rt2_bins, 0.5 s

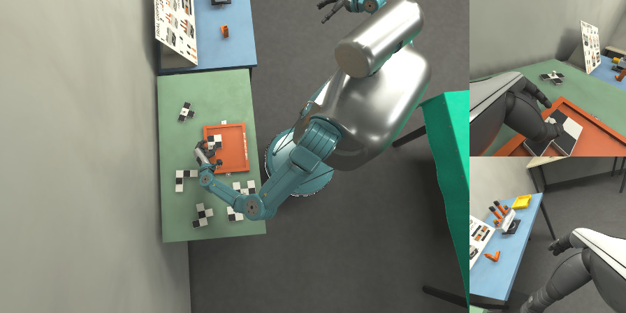R 319 -371 247, 51 63 -59, 54 -77 -35, 96, tips 15 -12 123, 21 106 124, 4 106 125. L 413 361 55, 10 -79 -60, -99 -13 2, 20, tips 15 -22 124, 15 -72 126, 6 -43 73. Base. Camera 97 578 1399, 14 -17 -98, -82 -58 -1

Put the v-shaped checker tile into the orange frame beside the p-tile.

0 128 128 128 128 128 128 0 128 128 128 128 128 128 128 128 128 129 158 133 129 127 188 203 128 128 128 128 128 128 128 128 128 128 128 128
